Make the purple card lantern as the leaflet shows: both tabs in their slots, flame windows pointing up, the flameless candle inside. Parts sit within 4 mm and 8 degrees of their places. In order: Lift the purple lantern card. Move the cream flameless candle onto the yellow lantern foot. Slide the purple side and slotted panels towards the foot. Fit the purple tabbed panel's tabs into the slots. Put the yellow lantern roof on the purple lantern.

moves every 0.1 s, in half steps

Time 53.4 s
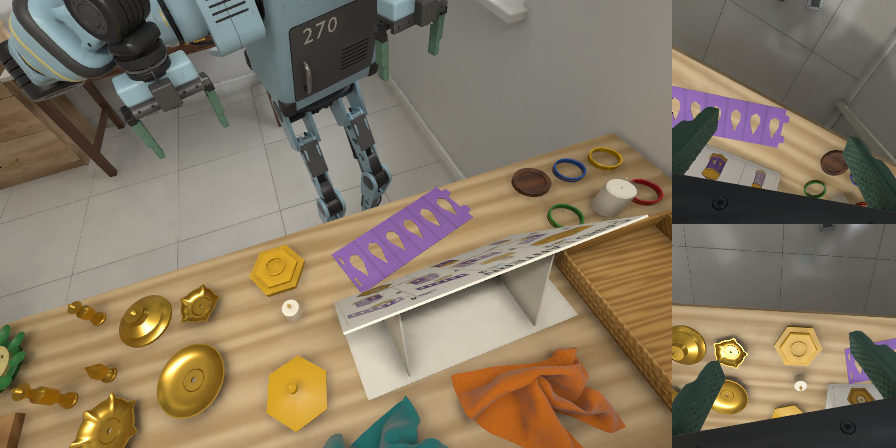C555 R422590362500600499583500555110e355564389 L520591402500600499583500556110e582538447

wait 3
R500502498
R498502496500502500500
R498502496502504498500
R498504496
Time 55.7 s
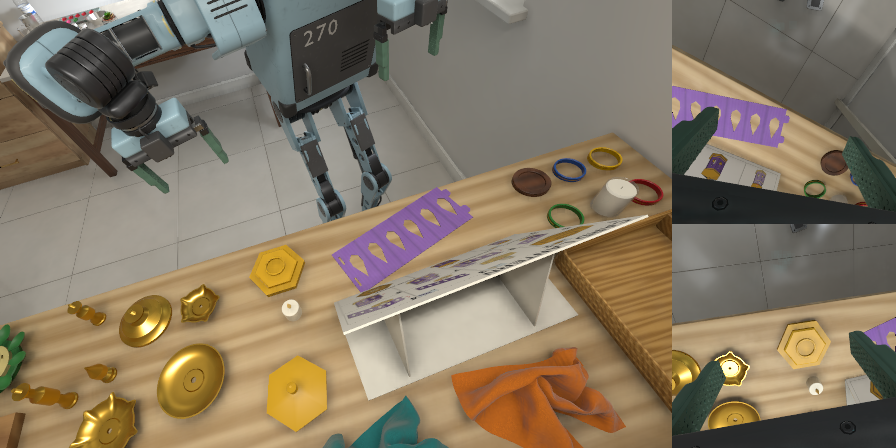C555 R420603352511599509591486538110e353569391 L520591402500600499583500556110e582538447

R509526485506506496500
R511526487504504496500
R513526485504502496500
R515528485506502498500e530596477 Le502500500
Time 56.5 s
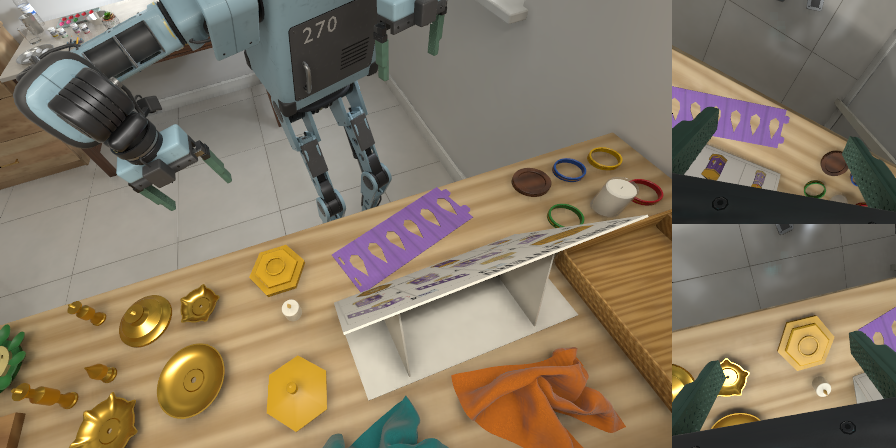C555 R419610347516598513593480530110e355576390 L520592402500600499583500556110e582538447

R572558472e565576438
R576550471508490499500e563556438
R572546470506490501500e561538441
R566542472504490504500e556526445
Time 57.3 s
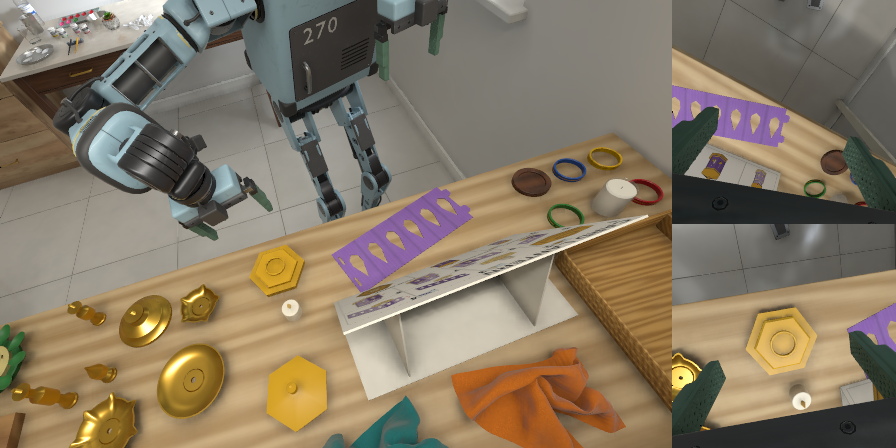C555 R435623339513597519592481534110e370586375 L520591402500600499583500556110e582538447

R519514486498496504500e520494480
R519510484497496506500e519492482
R517510487497498506500e519490482
R513508485497498506500e517488485
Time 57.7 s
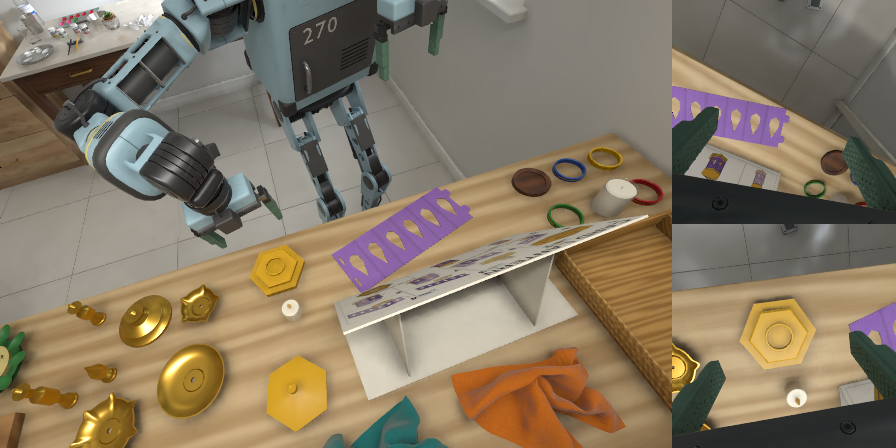C555 R439626336508598518592485537110e374584371 L520591402500600499583500556110e582538447

R511506485497498506500e517490485
R511504485497496506500e517488485
R509504485497498506500e515488487
R507502485497498506500e511486489
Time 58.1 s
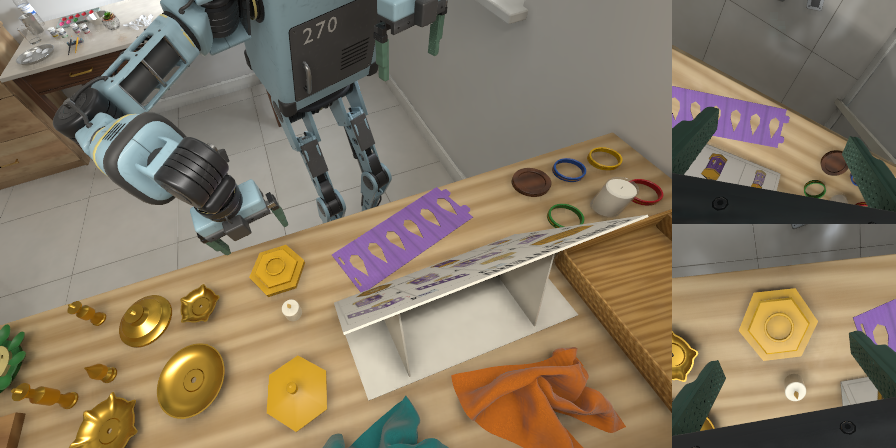C555 R441627333504599516591490539110e378582368 L520592402500600499583500556110e582538447

R505502488497498506500e511488489
R503502488497498506500e509490491
R503500488496498504500e507490493
R501500490496498504500e507490493
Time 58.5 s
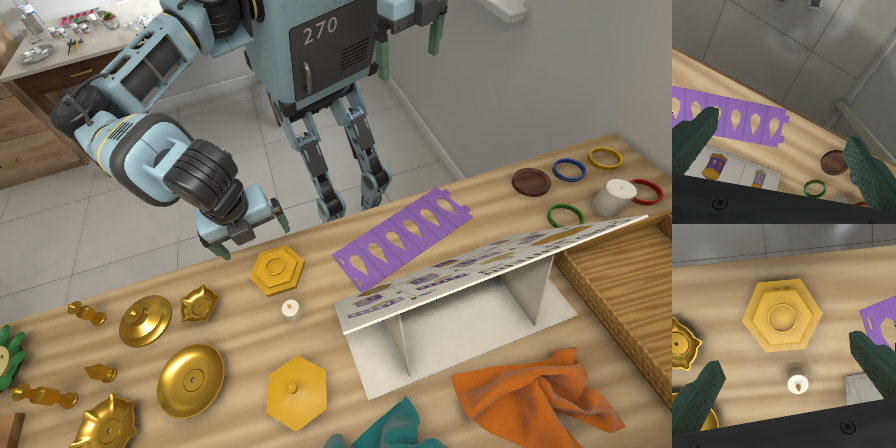C555 R442628330499599514591495541110e380579366 L520591402500600499583500556110e582538447

R501500492496500504500e507490493
R501498492e506492496
R501498492498500502500e506494496
R499500494e504494496
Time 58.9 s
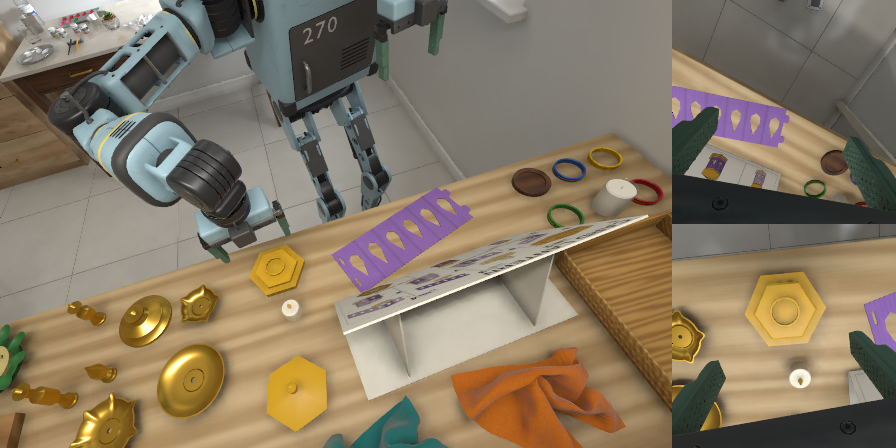C555 R443628328496599512591498541110e381578364 L520591402500600499583500556110e582538447

R500500498498500502500
hold
R500500500
hold
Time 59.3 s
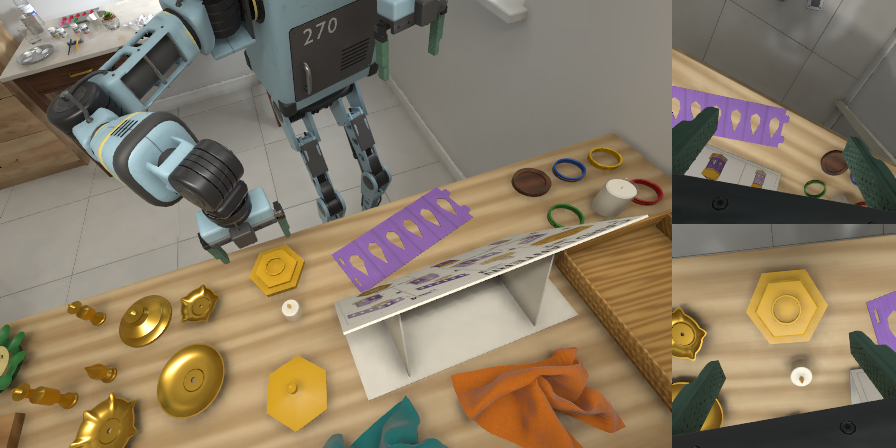C555 R443628328495599511591500541110e382577364 L520591402500600499583500556110e583538447

hold
hold
R507514487502502502460 L499518490500488500460
R516530473504504502460 L496538478500472500460
R528552453506506501460 L495560464500458500460
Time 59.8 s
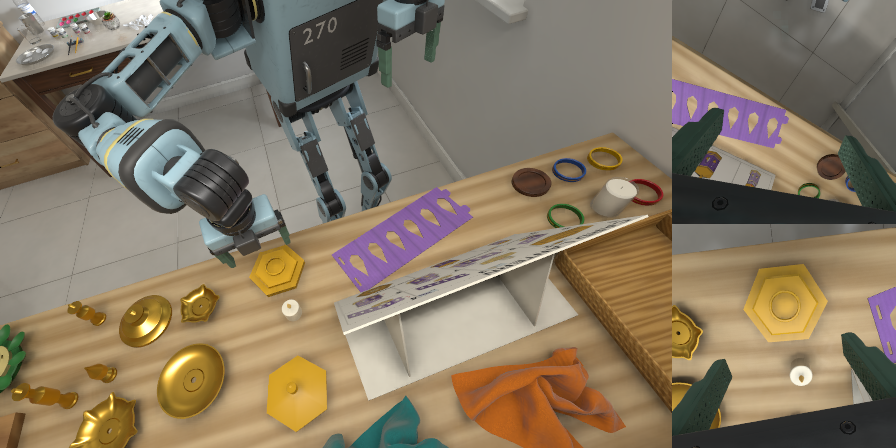C555 R444631325495599513592500539091e385579362 L520596400500600499577500564095e582540445

R537566439506508503467 L494572454500446500460
R541572434506508503500 L494580452500440500470e475530470
R539568437504508504500 L494580452500440500500e471528470
R530552451502506504500 L494580452500440500500e471538470
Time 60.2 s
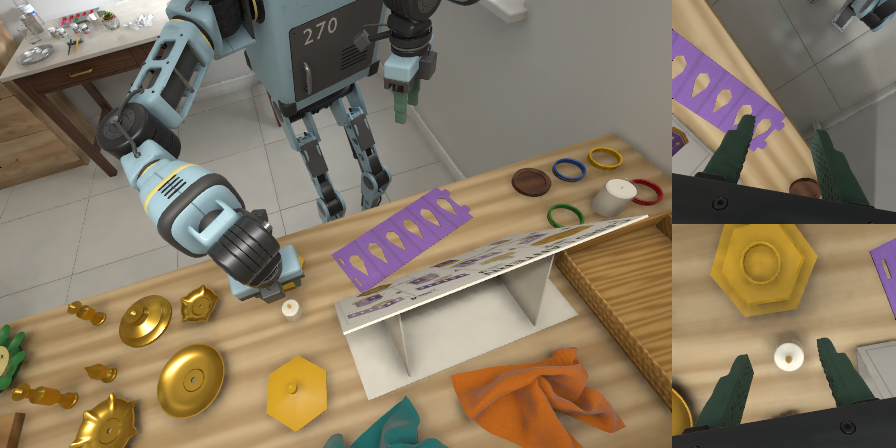C555 R452644313494598518594499535058e404586357 L519610391500600500548500588050e576547438

R519534468502504502500 L494580452498440500500e471544470
R511516483 L492580451498440500500e470546472
R503504494 L492580451500440500500e466548473
R500498498 L492580453500440500500e462546475
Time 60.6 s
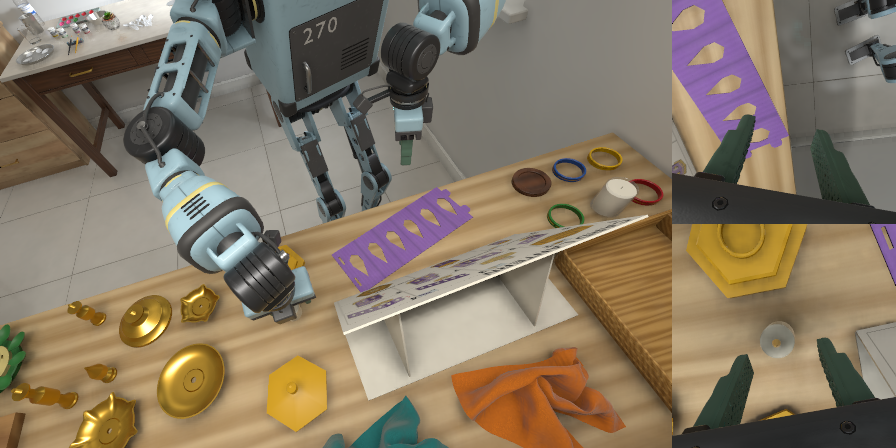C555 R455650307493598520595500532058e412587356 L518628380500600500504500600050e569557432

L492582453498440500500e460552475
L494578450498442500500
L494576454500444500500
L495558464500456500500
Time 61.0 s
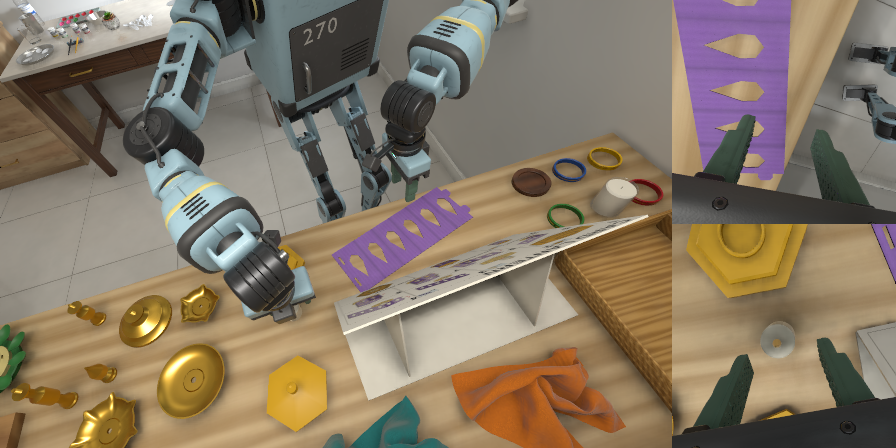C555 R455650307493598520595500532058e411587356 L516647368500600500456499590050e559569427

L496540476498470500500
L499520488498484500500
L500506496
hold
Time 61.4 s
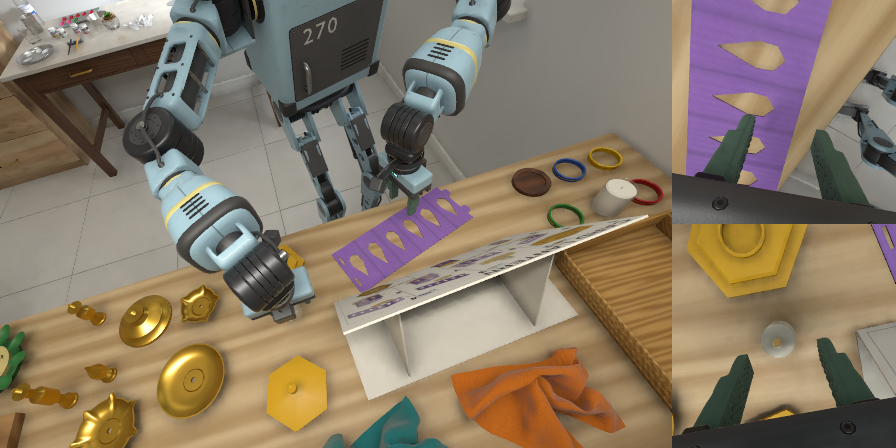C555 R455650307493598520595500532058e411587356 L516653365500600500443500582050e555573426

hold
R494514501498502500500 L500520500
R488528501 L500542500
R486542505 L498550500
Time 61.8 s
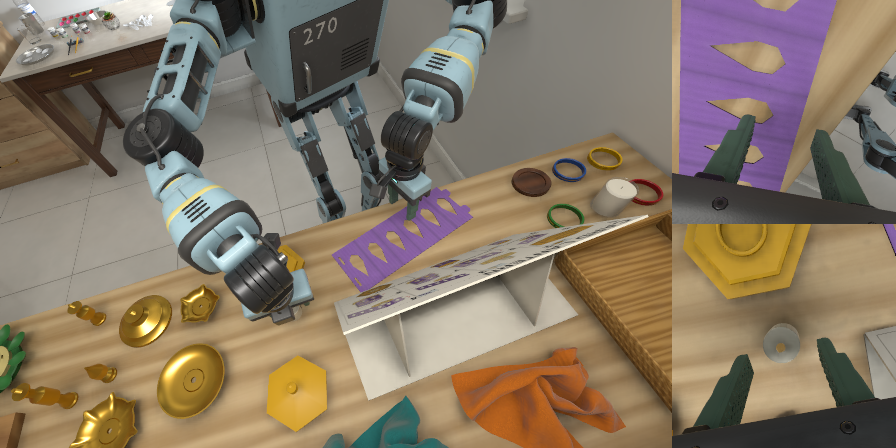C555 R454654307493598519595500531058e410588356 L516659365500600500443500582050e554576426

R493544507 L498544500
R497540508 L500534500
R499530506 L500522500498500500500
R498516504 L500512500
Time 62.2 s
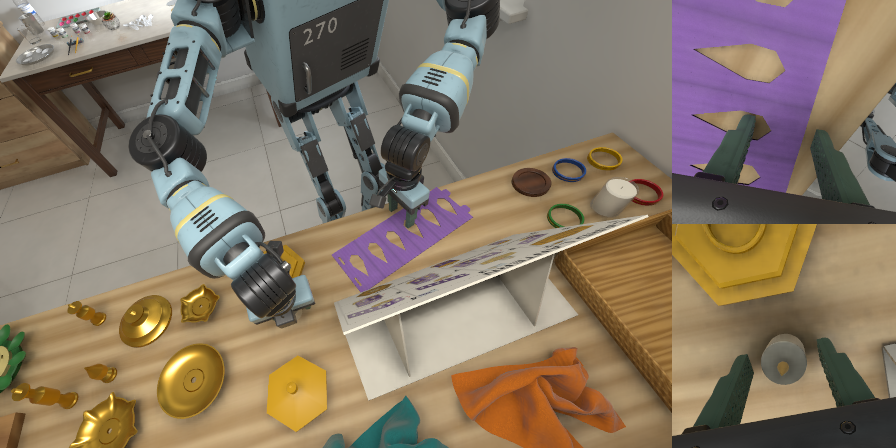C555 R453661308493598519595500531058e410592357 L516665365500600500444500583050e552581426

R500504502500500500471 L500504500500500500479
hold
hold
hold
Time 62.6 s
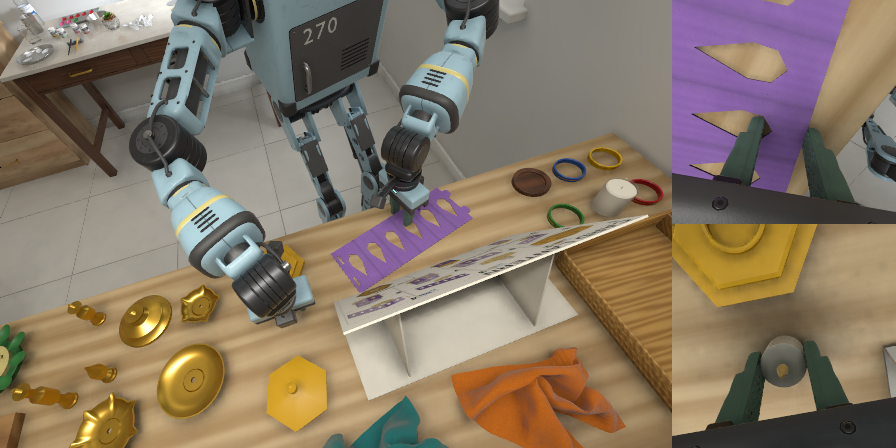C555 R453662309493598519595500531035e410592357 L516665365500600500444500583035e552581426

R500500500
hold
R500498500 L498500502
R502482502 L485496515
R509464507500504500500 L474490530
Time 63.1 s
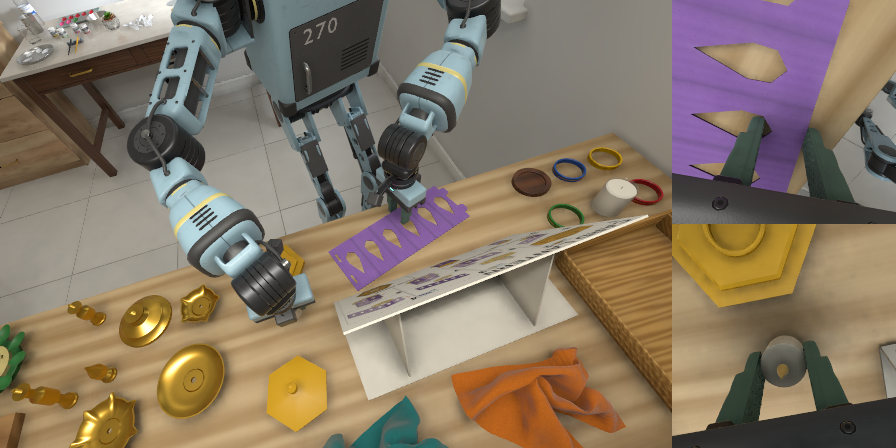C555 R453659309493598519595500531035e410592357 L513665367500600499444500583035e553581426

R528460528500518500500 L483470532
R551466552500532500500 L502456528
R572468572500542500500 L543458536
R583470583500548500504 L583470551500500500500
